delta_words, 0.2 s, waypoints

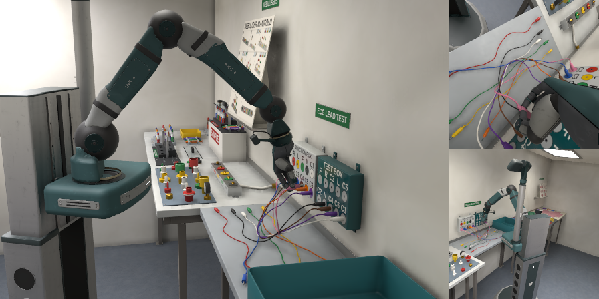R 198 396 1241, 40 74 -54, -4 61 79, 0, tips 17 36 106, 19 56 109, 6 45 63. Base. Camera 575, 0 22 98, 100 0 0

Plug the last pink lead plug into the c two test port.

R right 21 down 31 away 27 tipnear 1 ccw 6 tipleft 1 open 1t503516491i503484489m500501499
